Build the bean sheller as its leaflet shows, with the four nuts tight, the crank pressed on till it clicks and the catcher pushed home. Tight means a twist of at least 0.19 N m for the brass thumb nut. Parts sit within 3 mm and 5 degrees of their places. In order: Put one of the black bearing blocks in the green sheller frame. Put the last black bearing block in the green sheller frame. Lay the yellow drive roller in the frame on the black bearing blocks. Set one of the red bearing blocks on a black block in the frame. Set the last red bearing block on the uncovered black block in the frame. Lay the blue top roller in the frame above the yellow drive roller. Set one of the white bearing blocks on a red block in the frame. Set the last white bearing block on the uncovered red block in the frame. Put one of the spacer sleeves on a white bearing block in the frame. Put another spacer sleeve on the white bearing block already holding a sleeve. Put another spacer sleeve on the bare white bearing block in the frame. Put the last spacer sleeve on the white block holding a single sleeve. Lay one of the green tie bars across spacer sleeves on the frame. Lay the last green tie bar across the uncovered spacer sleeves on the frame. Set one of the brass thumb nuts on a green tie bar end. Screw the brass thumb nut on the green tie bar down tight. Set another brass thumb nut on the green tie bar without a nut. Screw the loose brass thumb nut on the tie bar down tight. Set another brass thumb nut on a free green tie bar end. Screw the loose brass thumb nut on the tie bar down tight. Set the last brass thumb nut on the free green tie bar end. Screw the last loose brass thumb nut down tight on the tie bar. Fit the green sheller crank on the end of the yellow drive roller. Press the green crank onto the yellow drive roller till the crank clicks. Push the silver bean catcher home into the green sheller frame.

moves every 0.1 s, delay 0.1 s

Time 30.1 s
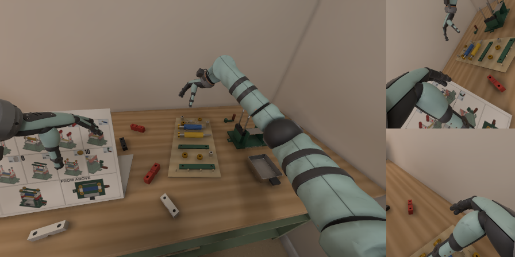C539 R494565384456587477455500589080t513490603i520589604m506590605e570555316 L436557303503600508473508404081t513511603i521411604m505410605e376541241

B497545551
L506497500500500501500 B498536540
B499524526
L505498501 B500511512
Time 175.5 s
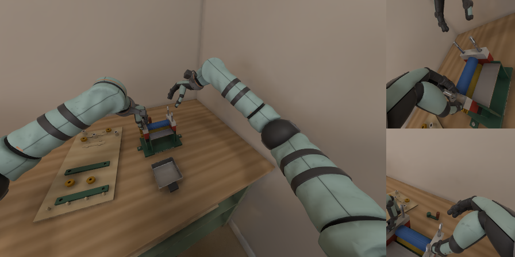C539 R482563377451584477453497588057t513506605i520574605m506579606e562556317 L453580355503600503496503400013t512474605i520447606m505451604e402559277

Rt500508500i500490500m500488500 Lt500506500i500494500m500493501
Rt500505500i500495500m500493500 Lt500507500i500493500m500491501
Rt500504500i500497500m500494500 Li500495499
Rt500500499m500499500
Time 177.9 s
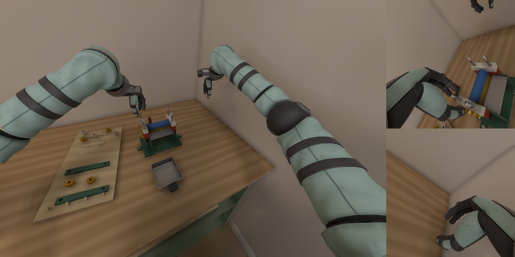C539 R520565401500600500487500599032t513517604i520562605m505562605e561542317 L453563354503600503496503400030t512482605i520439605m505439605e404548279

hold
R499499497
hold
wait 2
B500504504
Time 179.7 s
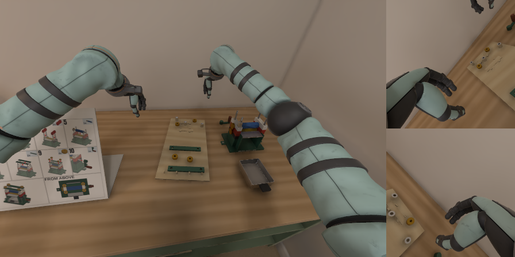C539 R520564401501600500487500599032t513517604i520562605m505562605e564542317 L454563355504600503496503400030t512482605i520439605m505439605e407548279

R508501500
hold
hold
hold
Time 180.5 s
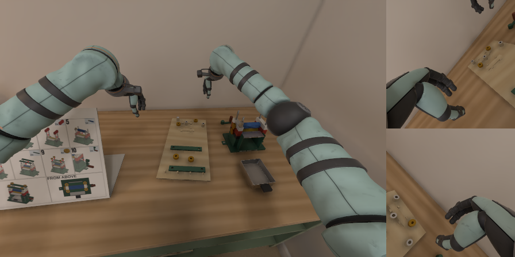C539 R520565401500600500487500599032t513517604i520562605m505562605e561542317 L453563355503600503496503400030t512482605i520439605m505439605e404548279

R500512498
R498526497
R499537497
R499543498
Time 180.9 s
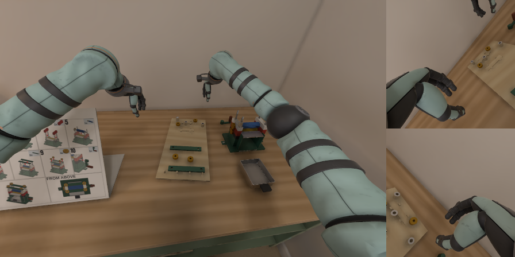C539 R519571401500600500487500599032t513517604i520562605m505562605e562546317 L453563355503600503496503400030t512482605i520439605m505439605e404548279

R499546498
R499545498500499500500
R500539498
R500530497
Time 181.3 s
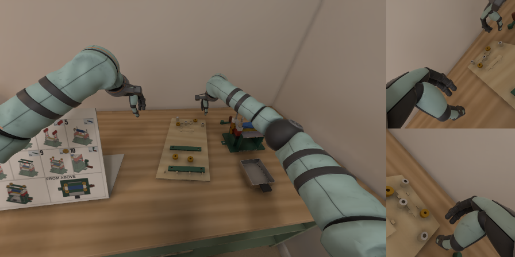C539 R519591400500600500487500599032t513517604i520562605m505562605e565557316 L453563355503600503496503400030t512482605i520439605m505439605e404548279

R500516497
R500504498
hold
hold
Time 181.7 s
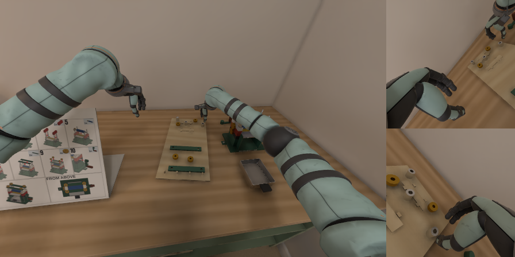C539 R519600400500600500487500599032t513517604i520562605m505562605e565561316 L453563355503600503496503400030t512482605i520439605m505439605e404548279

hold
hold
R500497498
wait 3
R499510499
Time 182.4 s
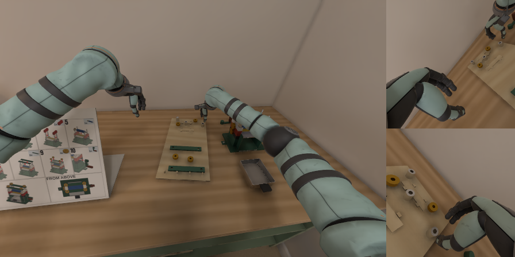C539 R519600400500600500487500599032t513517604i520562605m505562605e565561316 L453563355503600503496503400030t512482605i520439605m505439605e404548279

R499521499
R499523499
R500519498
R500510498
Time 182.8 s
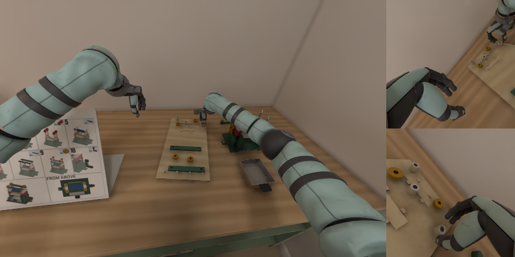C539 R518607401500600500486500599032t513517604i520562605m505562605e564565316 L453563355503600503496503400030t512482605i520439605m505439605e404548279

R500501498
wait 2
Rt500502500i500499500m500498500
Rt500504500i500496500m500496500
Rm500496500
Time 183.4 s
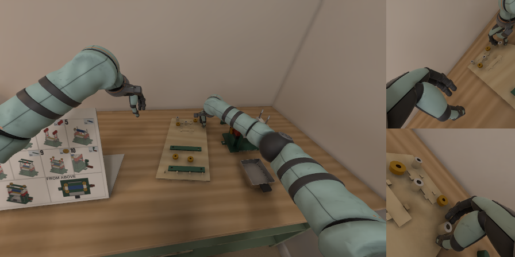C539 R518610401500600500487500599032t513517604i520562605m505562605e564566315 L453563355503600503496503400030t512482605i520439605m505439605e404548279

Rt500504500i500496500m500496500
Rt500503500i500496500m500496500
Rt500503500m500496500
Rt500503500i500496500m500496500
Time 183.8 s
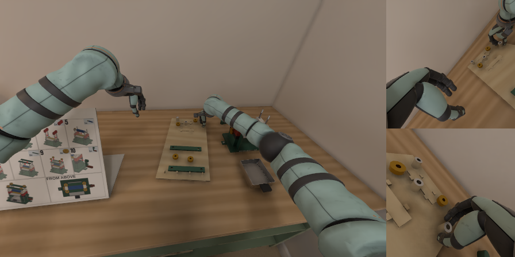C539 R518610401500600500487500599022t513522604i520557605m505557605e564566315 L453563355503600503496503400030t512482605i520439605m505439605e404548279

Rt500503500i500496500m500496500
Rt500503500m500496500
Rt500503500i500496500m500496500
Rt500503500i500496500m500495500
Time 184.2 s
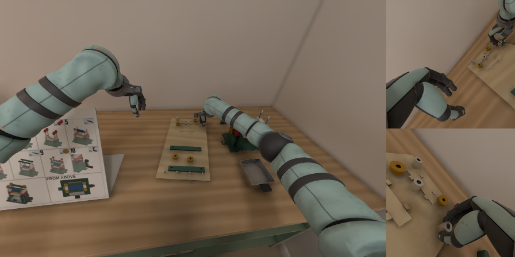C539 R518610401500600500487500599015t513525604i520552605m505552605e564566315 L453563355503600503496503400030t512482605i520439605m505439605e404548279

Rt500499500i500496500m500501500
Rt500503499i500500499m500499499
Rt500508498i499499499m500498498
R500497498m500497499
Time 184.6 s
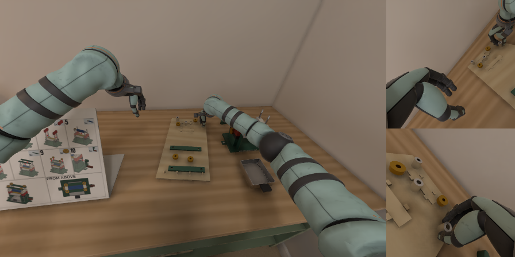C539 R518610401500600500487500599013t513524604i520550605m505551605e564566315 L453563355503600503496503400030t512482605i520439605m505439605e404548279

R500488498t500505499
R500477497
R502464496e502482503
R504454495e504477503
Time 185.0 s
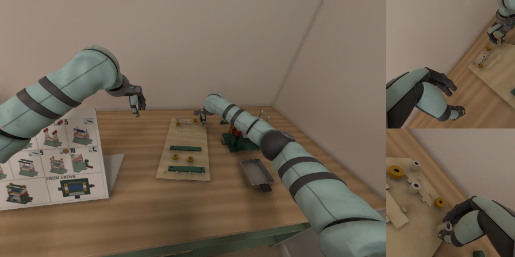C539 R518606400500600500487500599012t513526604i520551605m506550605e564564315 L453563355503600503496503400030t512482605i520439605m505439605e404548279

R512451491t500505499
R519453486
R523454483t501506498i500497499
R526455482t501507498m500496498
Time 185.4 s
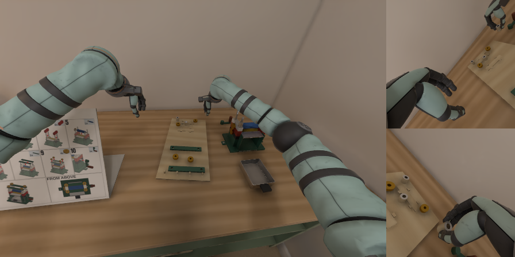C539 R523586397500600501487499599012t513526604i519551605m506550605e572555316 L453563355503600503496503400030t512482605i520439605m505439605e404548279

R528458480
R530461478i500496499
R534469476
R538477473
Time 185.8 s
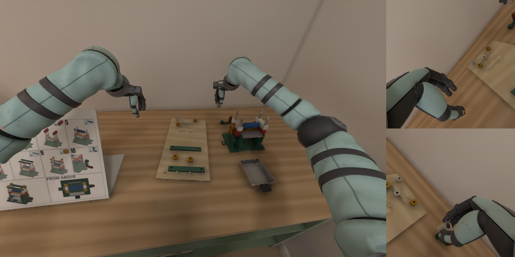C539 R535569389500600501487499599011t513526604i520551605m506550605e585548312 L453563355503600503496503400030t512482605i520439605m505439605e404548279

R538485473
R534491477
R521498485
R508502493
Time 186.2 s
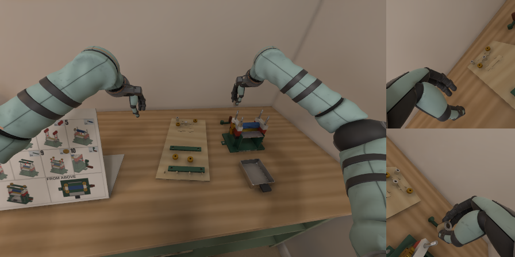C539 R551562379500600501486499599011t513526604i521550605m506550605e600545303 L453563355503600503496503400030t512482605i520439605m505439605e404549279

R501502497
hold
hold
hold
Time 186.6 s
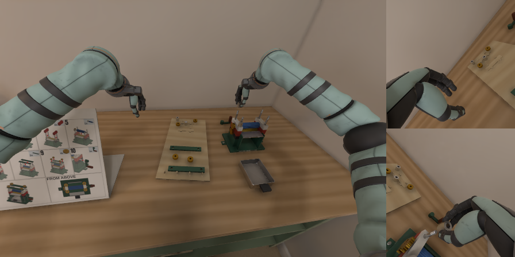C539 R553563377500600500486500599011t513526604i521550605m506550605e603545301 L453563355503600503496503400030t512482605i520439605m505439605e404549279

R501499498
R501501499
R501505499
R500509498
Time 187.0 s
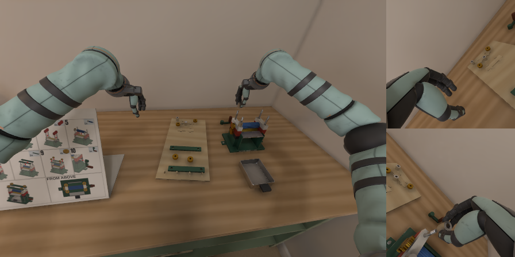C539 R553564377500600500487500599011t513526604i521550605m506550605e603545301 L453563355503600503496503400030t512482605i520439605m505439605e404549279

R499509498
R499507499
R499503499
hold
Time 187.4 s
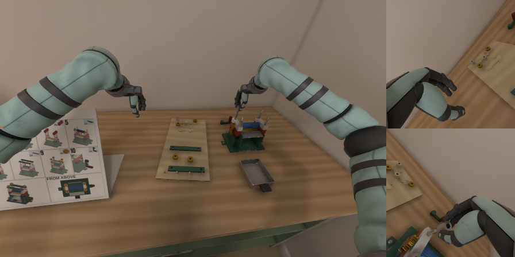C539 R554568377500600500487500599011t513526604i521550605m506550605e604547300 L453563355503600503496503400030t512482605i520439605m505439605e404549279

hold
hold
hold
R500501498501501501500
R499504498
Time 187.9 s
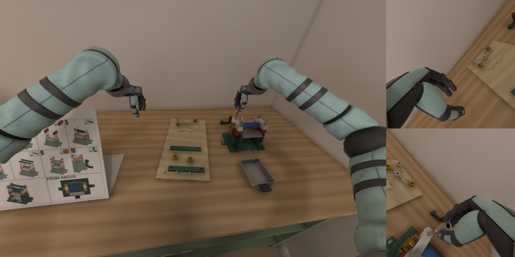C539 R554569377500600500487500599011t513526604i521550605m506550605e604547300 L453563355503600503496503400030t512482605i520439605m505439605e404549279

R499505498
R499505499
R500505499
R499504498
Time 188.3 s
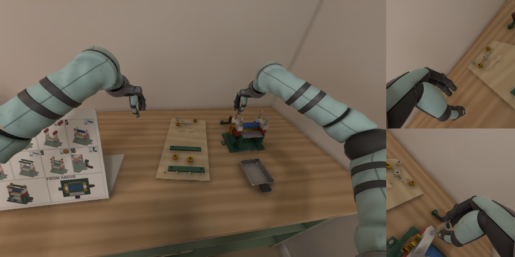C539 R553572377499600501487499599011t513526604i521550605m506550605e605548300 L453563355503600503496503400030t512482605i520439605m505439605e404549279

R499501498
hold
hold
R499506499
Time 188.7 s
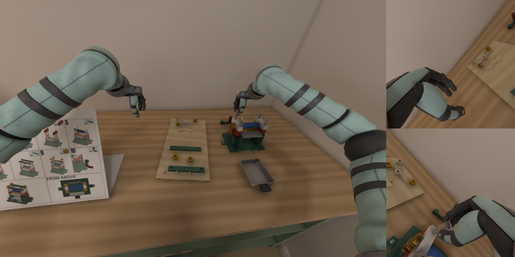C539 R553573377499600501487499599011t513526604i521550605m506550605e605549300 L453563355503600503496503400030t512482605i520439605m505439605e404549279

R499514499500499501500
R500515499
R500511499
R499505498
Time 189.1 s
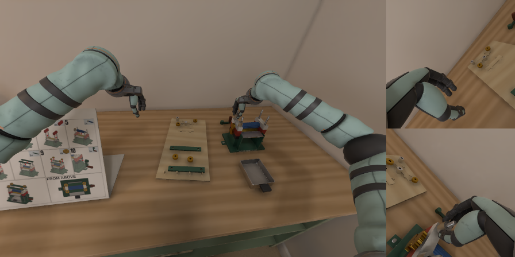C539 R554579377498600501487499599011t513526604i521550605m506550605e606551299 L453563355503600503496503400030t512482605i520439605m505439605e404549279

R499500498
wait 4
R499499499
hold
hold
Rt501506499i499497500m500498500
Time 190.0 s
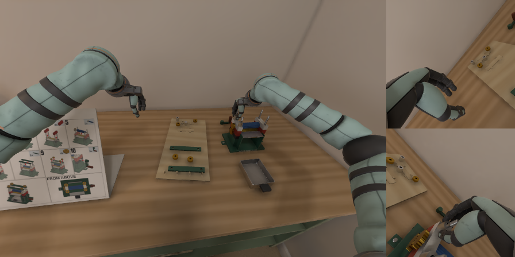C539 R553580377498600501487499599011t513526604i521550605m506550605e606552299 L453563355503600503496503400030t512482605i520439605m505439605e404549279

Rt500502500i500499500m500499500
Rt500499500i500501500m500501500
Rt500499500
Rt500498500i500502500m500502500
Rt500498500i500503500m500503500
Rt500494500i500507500m500507500
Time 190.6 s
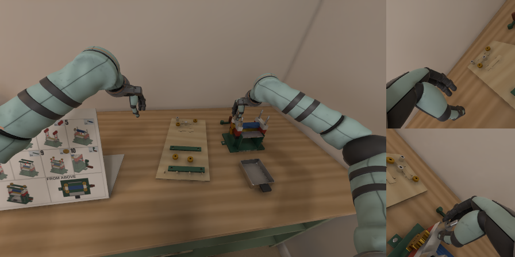C539 R553580377498600501487499599015t513524604i521552605m506551605e606552299 L453563355503600503496503400030t512482605i520439605m505439605e404549279

Ri500507500m500508500
hold
Ri499503500
hold
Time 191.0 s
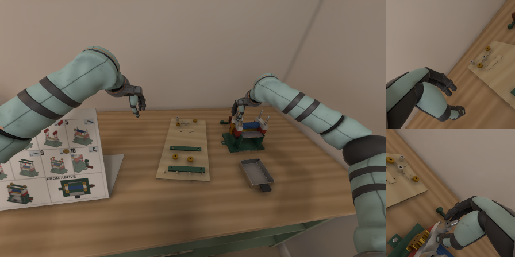C539 R553580377498600501487499599027t513519604i521559605m506559605e606552299 L453563355503600503496503400030t512482605i520439605m505439605e404548279

hold
R499496499 L499499496
R499484499 L500499484500503500500
R499471499 L502499471500507501500
R495463504500501500500 L502500459499510501500
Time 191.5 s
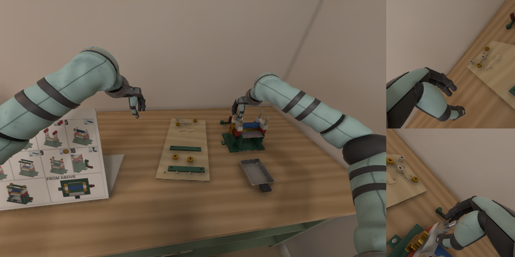C539 R553577377498600501487499599029t513518604i520560605m506560605e605551299 L453563352503600503494503400030t512482605i520439605m505439605e402549278

R490463512500503500500 L502501452499512501500
R481481525500506499500 L503502450498513501500
R474503537500508499500 L503505451498513501500
R473521538501509499500 L503515455498513501500
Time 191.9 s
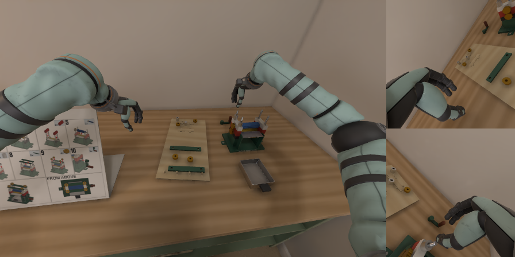C539 R549565384498600500491500600029t513518604i520560605m506560605e596546306 L454564334501600502478503403030t512482605i520439605m505439605e392550271

R476533534501509499500 L503523460498513501500e484521483
R480539529501509499500 L502524468498512500500
R483541525501509499500 L502522477498509500500
R485538521501508499500 L501512487
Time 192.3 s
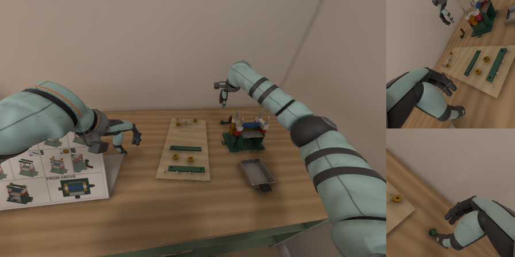C539 R539578399499600499504501600029t513518604i520560605m506560605e577551314 L456573317500600501460501408030t512482605i520439605m505439605e385556262

R488531516501506499500 L501503495
R494518509 L501499498500501500500
hold
hold
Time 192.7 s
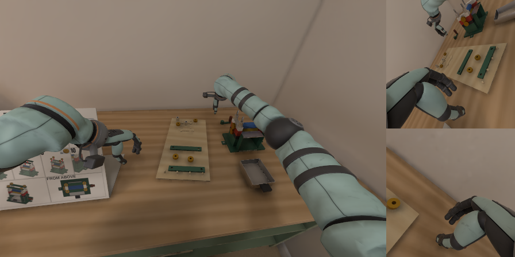C539 R534591407500600499513501599029t513518604i520560605m506560605e564554317 L456577314500600500456500410030t512482605i520439605m505439605e384559261

R501499497501501500500
hold
hold
hold
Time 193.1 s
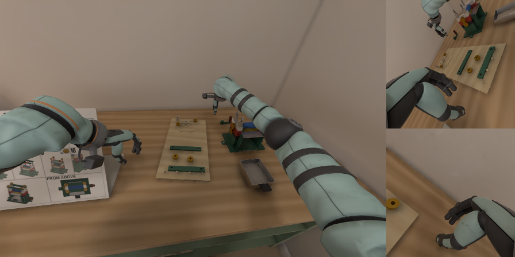C539 R534591407500600500514500599029t513518604i520560605m506560605e564555317 L456576314500600500456500410030t512482605i520439605m505439605e384559261

hold
hold
hold
R501498498
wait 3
B499499505
B496495518
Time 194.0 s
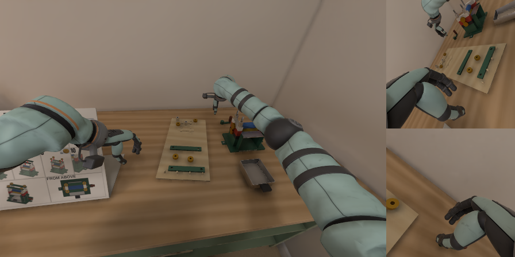C539 R534591407500600500514500599029t513518604i520560605m506560605e564555317 L456576314500600500456500410030t512482605i520439605m505439605e384559261

B491489535
B488485550
B486483559
B486482560
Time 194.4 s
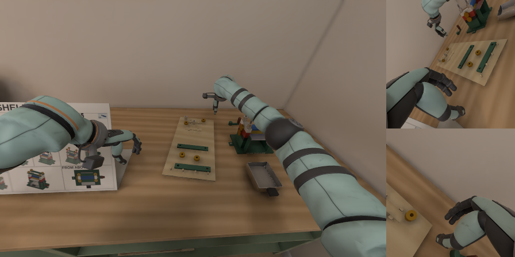C539 R535591407500600500514500599029t513518604i520560605m506560605e565555316 L456577313500600500456500410030t512482605i520439605m505439605e384558260

B487483554
B490487541
B494493524
hold
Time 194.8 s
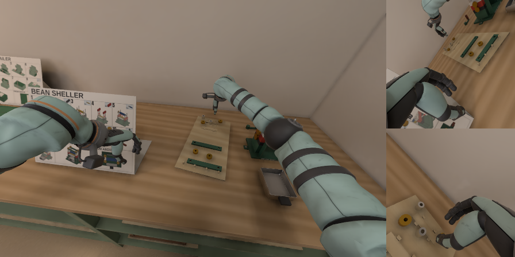C539 R534591408500600500514500599029t513518604i520560605m506560605e563555318 L456576314500600500456500410030t512482605i520439605m505439605e383559261

hold
hold
hold
hold
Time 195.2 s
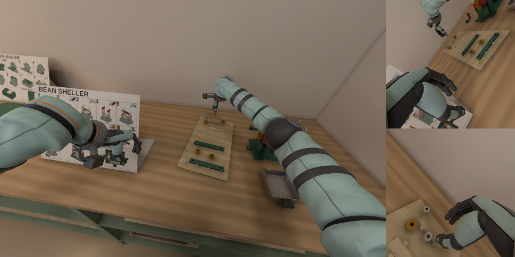C539 R534591407501600500514500599029t513518604i520560605m506560605e564555317 L456577314500600500456500410030t512482605i520439605m505439605e384559260

hold
hold
hold
hold
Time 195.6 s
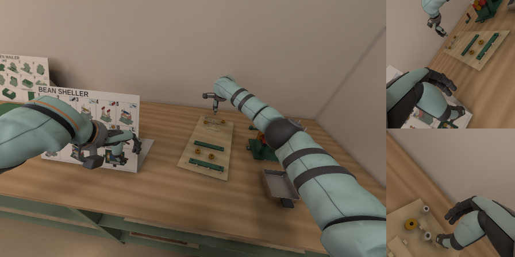C539 R534591407500600500514500599029t513518604i520560605m506560605e564555317 L456576314500600500456500410030t512482605i520439605m505439605e384559261

hold
R501507498t500499500i500501500m499502500
R502515498
R502518498
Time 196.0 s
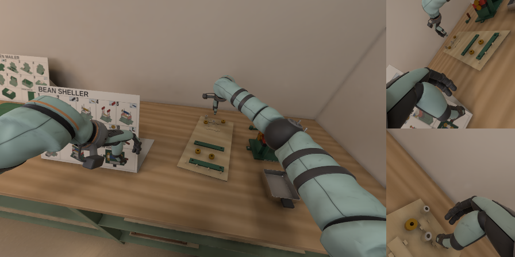C539 R534593407501600500514500599029t513518604i520560605m506560605e564556317 L456576314500600500456500410030t512482605i520439605m505439605e384559261

R502517498
R501510498
hold
hold
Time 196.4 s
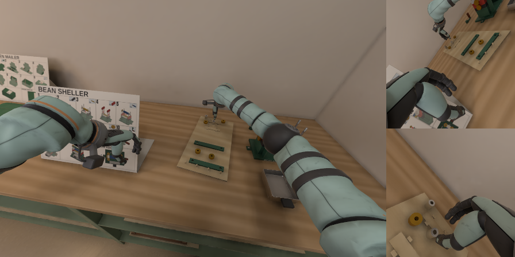C539 R535600407500600500514500599031t513518604i520561605m505562605e564559316 L456576314500600500456500410030t512482605i520439605m505439605e384559261

hold
R500509498
R500521498
R501523498
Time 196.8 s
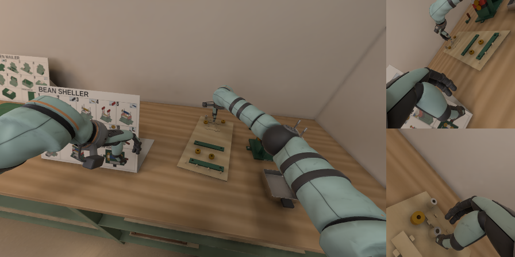C539 R535603408500600500514500599031t513518604i520561605m505562605e564560317 L456576314500600500456500410030t512482605i520439605m505439605e384559261

R501518498
R500509498
hold
hold
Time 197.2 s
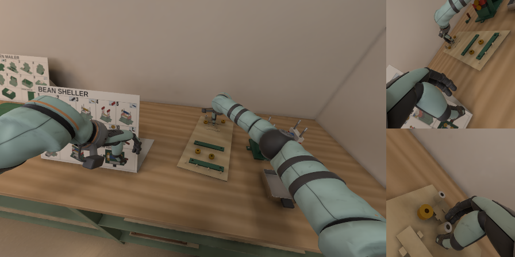C539 R535610407500600500514500599031t513518604i520561605m505562605e563564316 L456576313500600500456500410030t512482605i520439605m505439605e384559261

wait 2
Rt500503500i500498500m500498500
Rt500505500i500495500m500495500
hold
Rt500504500i500495500m500495500
Rt500504500i500495500m500495500
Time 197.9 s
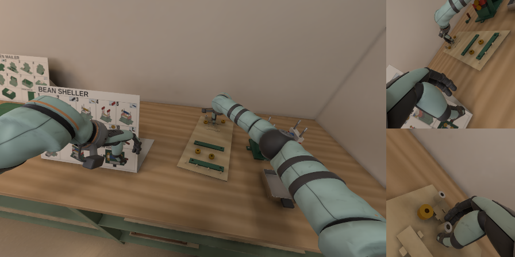C539 R535610408500600500514500599024t513521604i520557605m505558605e563564316 L456576314500600500456500410030t512482605i520439605m505439605e384559261

Ri500495500m500495500
Rt499504500i500495500m500495500
Rt499504500i500495500m500495500
Rt500504500i500495500m500495500
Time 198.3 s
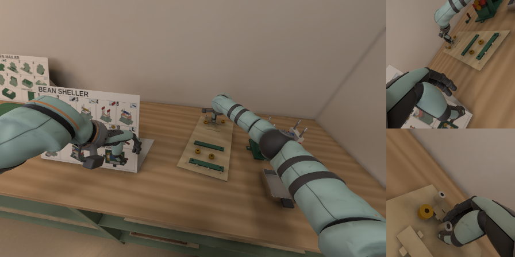C539 R535610408500600500514500599014t513525604i520552605m505553605e563564316 L456576314500600500456500410030t512482605i520439605m505439605e384559261

Rt500501500i500499500m501500500
Rt501506498i500498499m500499499
Rt501510497i499497498m500498498
R500497498t501509497i499496498m500497498
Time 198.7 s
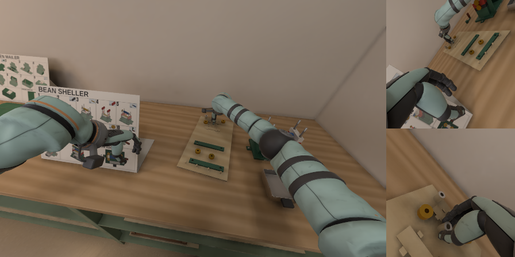C539 R535610408500600500514500599012t512526605i520550606m505551605e563564316 L456576314500600500456500410030t512482605i520439605m505439605e384559261

R501488497t501508498i499494499m500495499
R501477497500501501500i499494499
R502464496
R505454495500501500500i499495498m500496498
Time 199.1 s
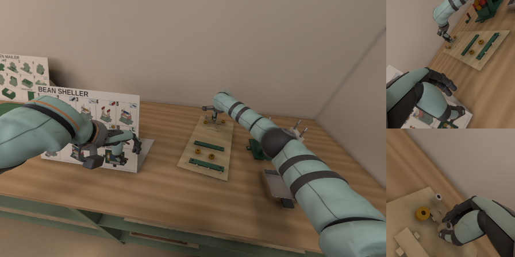C539 R535606407500600500514500599010t512527604i520550606m505550605e564562316 L456576313500600500456500410030t512482605i520439605m505439605e384559261

R513451490500503500500
R522453486500506500500e522480498
R527456483500507500500
R530457482499507500500
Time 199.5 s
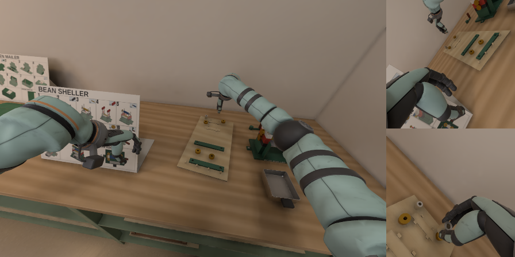C539 R541586404500600501519499598010t512527605i520549605m505550605e572554316 L456577314500600500456500410030t512482605i520439605m505439605e384559261

R533461480499508500500
R536466478500509500500
R539472476500508500500
R542479475499508500500
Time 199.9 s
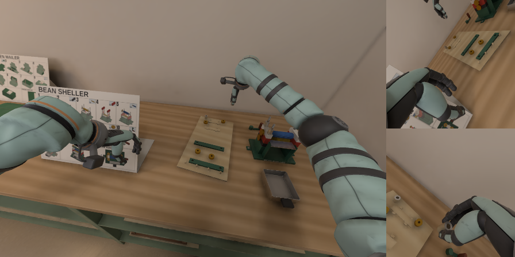C539 R555570396500600501531499595010t512527605i520550605m505550605e585548312 L456577314500600500456500410030t512482605i520439605m505439605e384559261

R545486474499508500500
R546492473499508500500
R547495472499508500500t502509498
R547496472499508500500
